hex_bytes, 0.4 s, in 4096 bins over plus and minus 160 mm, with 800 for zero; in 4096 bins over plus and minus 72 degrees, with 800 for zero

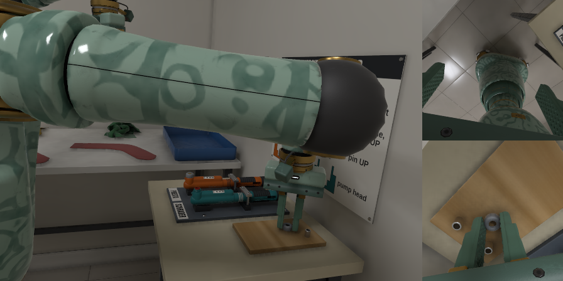R 175 301 569, 0 100 1, -96 0 28, 19. L -279 10 846, 0 100 0, 76 0 -66, 110. Base. Camera 330, 1 24 97, 100 -6 0

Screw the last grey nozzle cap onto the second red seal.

7EA8D37157FD802693E71800800800800800800000800800800
